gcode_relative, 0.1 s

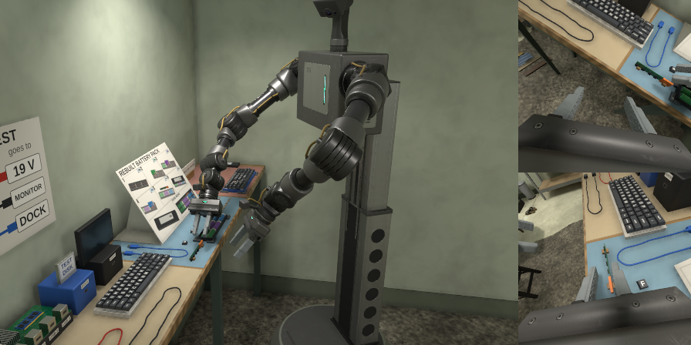R 587 94 61, 35 68 -64, 89 -46 -1, 26. L 503 270 79, 64 -6 -77, -9 -100 0, 73. Base. Camera 773 1378 703, -28 -91 -31, -96 30 0

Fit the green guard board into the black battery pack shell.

T1 G91 G1 X1.0 Y1.2 Z-0.1 A0.2 B0.2 C-0.4 S25.7
